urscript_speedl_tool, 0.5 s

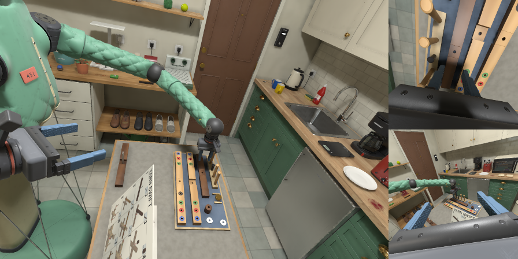R -173 341 374, 66 18 73, 75 -5 -66, 110. L 220 767 854, 0 100 0, -99 0 -11, 42. Camera 872, 12 57 82, 98 -21 0

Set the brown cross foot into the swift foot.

speedl(in_tool([0.000, 0.001, 0.000, 0.00, 0.00, 0.00]), a=5) # right
rq_move(0) # right
speedl(in_tool([-0.002, -0.005, 0.131, -0.01, 0.00, 0.03]), a=5) # left
rq_move(158) # left
